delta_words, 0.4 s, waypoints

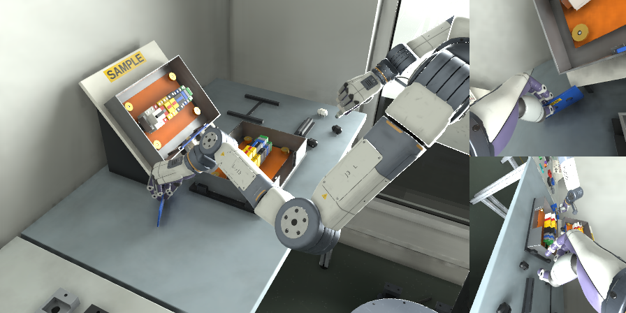R 325 699 1187, -45 85 26, -70 -16 -70, 17, tips 15 24 124, 15 69 126, 7 43 74, -10 41 66, -22 39 59. L -185 778 907, -24 97 0, 97 24 -1, 0, tips 15 -39 124, 24 -53 126, 6 -53 125, -10 -42 56, -22 -41 51. Base. Camera 837, 0 59 81, 100 0 0

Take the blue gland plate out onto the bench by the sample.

R right 0 close 1t500500500i500500500m500500500r500500499l500500500 L down 7 tipleft 1t502482493i498510496m500509496r500501501l501500500 B500500500
